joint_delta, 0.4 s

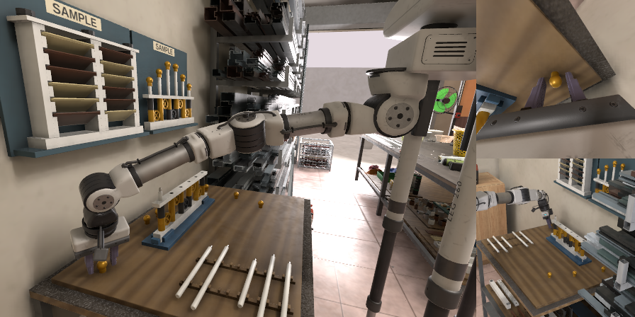R joints -10 83 -114 39 86 -68 88, 895 286 38, 25 -17 -95, 56 83 0, 40. Torso joints 646. Base. Camera 448 700 447, 24 -94 -24, -96 -26 4

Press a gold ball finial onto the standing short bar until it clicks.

R498495504493496501495460 B500500500
